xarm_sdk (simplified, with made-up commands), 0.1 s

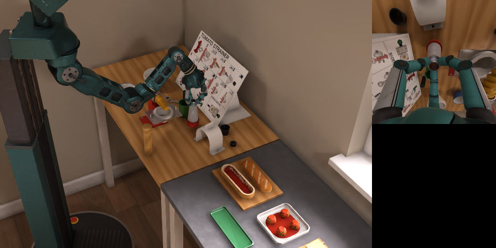R 548 240 1021, 1 0 -100, -100 2 -1, 19, tips 0 -17 151, 15 9 150, -16 9 150. Base. Camera 563 -1535 2335, -2 77 -63, 100 3 0
arm.set_servo_cartesian([547.7, 239.8, 1020.9, -179.6, 0.0, -91.1])
arm.set_gripper_position(110)
arm.move_thumb(0.0, -17.2, 150.6)
arm.move_index(15.5, 8.9, 150.4)
arm.move_middle(-16.0, 9.3, 150.2)
base.move(0.0, 0.0, 0.0)

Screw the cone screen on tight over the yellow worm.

arm.set_servo_cartesian([554.5, 244.2, 1057.7, -174.8, 2.5, -91.0])
arm.set_gripper_position(183)
arm.move_thumb(0.0, 16.8, 126.6)
arm.move_index(-24.6, -14.1, 113.4)
arm.move_middle(23.6, -13.9, 113.2)
